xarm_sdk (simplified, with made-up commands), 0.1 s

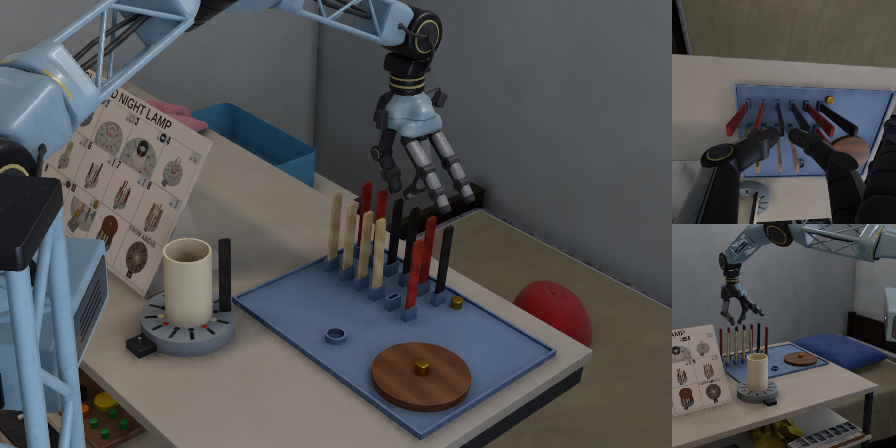R 821 -473 195, -6 -4 -100, -70 -71 7, 10, tips 0 -18 176, 30 125 157, 0 16 178, -30 124 157. Base. Camera -799 -397 1053, 86 2 -51, 5 -100 5
arm.set_servo_cartesian([821.3, -472.6, 194.6, 175.9, 0.8, -44.7])
arm.set_gripper_position(59)
arm.move_thumb(0.0, -17.9, 175.7)
arm.move_index(30.3, 124.7, 156.9)
arm.move_middle(0.0, 15.9, 178.0)
arm.move_ring(-30.3, 124.4, 157.1)
base.move(0.0, 0.0, 0.0)

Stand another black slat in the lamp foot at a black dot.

arm.set_servo_cartesian([821.5, -472.7, 192.3, 175.8, 0.7, -44.8])
arm.set_gripper_position(70)
arm.move_thumb(0.0, -19.9, 175.7)
arm.move_index(30.3, 124.4, 157.2)
arm.move_middle(0.0, 17.9, 178.0)
arm.move_ring(-30.3, 124.5, 157.0)
